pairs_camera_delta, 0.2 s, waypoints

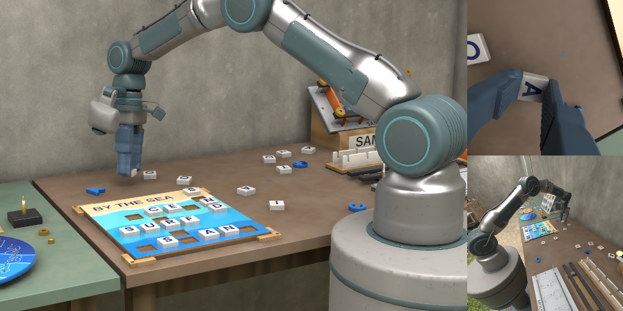R -243 32 1743, -5 99 9, -30 7 -95, 28. Base. Camera 528, 0 -97 -26

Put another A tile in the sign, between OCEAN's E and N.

position x=+15 y=-2 z=-22 rotation rx=+0.0 ry=+15.9 rz=+4.2 grip=-28 | base forward=+0 left=+0 turn_left=+0.0
